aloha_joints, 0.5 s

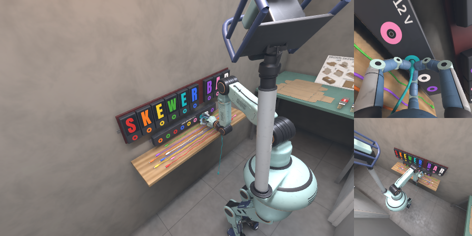R joints 15 59 119 -11 -93 61, 572 -115 866, 100 -7 -6, -3 -86 50, 6, tips 0 -13 132, 8 5 133, -8 7 133. Torso joints 271. Base. Camera -244 711 1661, 68 -47 -56, -62 -78 -10
[0.253, 1.029, 2.076, -0.184, -1.620, 1.059, 0.04, 0.000, -0.013, 0.132, 0.008, 0.005, 0.133, -0.008, 0.007, 0.133, 0.271, 0.000, 0.000, 0.000]

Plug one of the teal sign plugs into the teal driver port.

[0.253, 1.029, 2.077, -0.184, -1.621, 1.058, 0.16, 0.000, 0.011, 0.110, -0.021, -0.012, 0.096, 0.021, -0.012, 0.096, 0.271, 0.000, 0.000, 0.000]
